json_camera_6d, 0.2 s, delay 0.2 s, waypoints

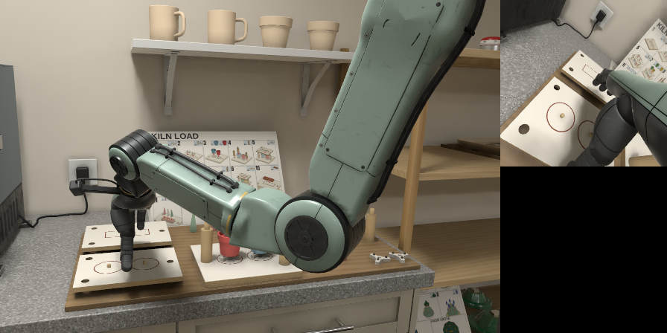R -260 179 855, -4 98 21, -30 -21 93, 115, tips 19 -44 126, 27 156 126, 5 155 127, -17 156 123. Base. Camera 426, 4 -98 -20
{"arm": {"position": [-0.260, 0.179, 0.855], "rotation": [-0.952, 0.028, -0.306, -0.305, -0.208, 0.929], "gripper": 0.115, "thumb": [0.019, -0.044, 0.126], "index": [0.027, 0.156, 0.126], "middle": [0.005, 0.155, 0.127], "ring": [-0.017, 0.156, 0.123]}, "base": [0.000, 0.000, 0.000]}

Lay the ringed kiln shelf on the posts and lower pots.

{"arm": {"position": [-0.261, 0.204, 0.861], "rotation": [-0.952, 0.028, -0.306, -0.305, -0.208, 0.929], "gripper": 0.115, "thumb": [0.019, -0.038, 0.130], "index": [0.027, 0.151, 0.130], "middle": [0.005, 0.151, 0.131], "ring": [-0.017, 0.150, 0.129]}, "base": [0.001, 0.000, 0.000]}
